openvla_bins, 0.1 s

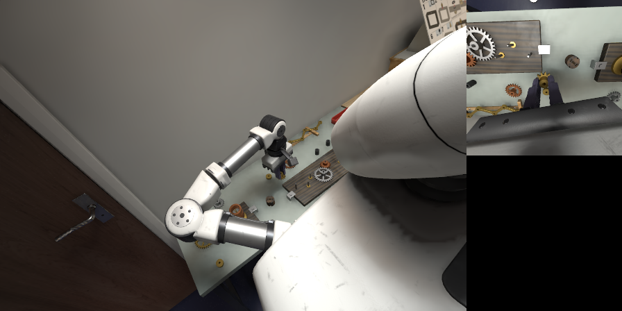R 178 68 806, 26 69 68, -71 61 -35, 16. Base. Camera 746, -26 -69 -68

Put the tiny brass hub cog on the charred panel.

146 123 129 128 128 128 0 128 128 128
